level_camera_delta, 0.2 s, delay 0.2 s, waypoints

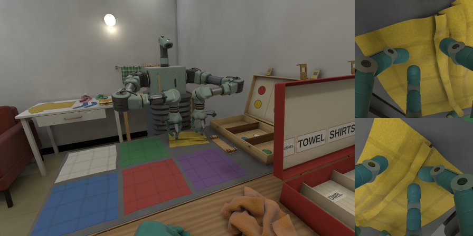R -29 439 910, 0 100 0, -24 0 97, 33, tips 0 -43 147, 13 8 146, -14 8 147. L 128 440 958, 0 100 0, 24 0 -97, 33, tips 0 43 147, 13 -8 147, -14 -8 147. Base. Camera 484, -1 34 94, 100 3 0

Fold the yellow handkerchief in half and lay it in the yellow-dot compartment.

R499502463501499500488t500519500i500500500m500500500 L505502494500500500487t500480500i500500500m501501500 B500501500
